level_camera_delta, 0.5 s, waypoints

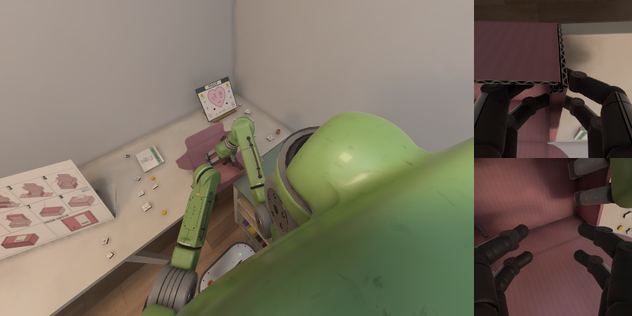R -94 617 419, -46 89 4, -79 -38 -48, 56, tips 19 -35 146, 18 37 147, -18 34 147, -18 -34 146. L -165 704 335, -26 91 32, -80 -2 -60, 5, tips 18 11 144, 18 -9 142, -18 -9 143, -18 11 145. Base. Head -41 54. Camera 736, 0 82 58, 100 0 0

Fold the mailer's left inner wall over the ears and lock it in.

R438540468474512541499t500500500i500499500m500501500r500500500 L500500500500500500495t500491496i500508497m500516492r500481490 B500500500
